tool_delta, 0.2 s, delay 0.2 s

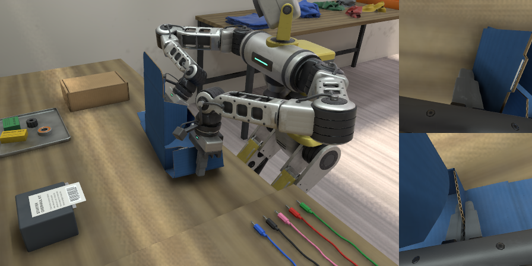R -136 571 1031, -62 75 -25, -37 0 93, 2. L 10 563 745, -11 99 -6, -38 2 93, 0. Base. Camera 607, 1 51 86, 100 -1 0

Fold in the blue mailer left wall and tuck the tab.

R491500512500497499498 L503537463497530500501 B500500500
